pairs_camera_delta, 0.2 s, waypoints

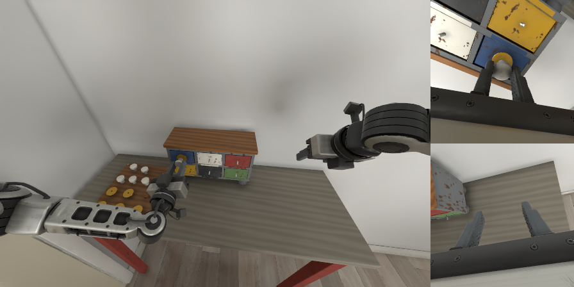R 282 40 420, 7 30 95, 99 7 -9, 62. L -130 76 520, 12 -61 78, -96 13 24, 28. Base. Camera 528, 0 -79 -62

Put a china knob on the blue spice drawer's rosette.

R: position x=+0 y=+0 z=+0 | L: position x=+1 y=-4 z=+5 grip=-7 | base forward=+0 left=+0 turn_left=+0.0
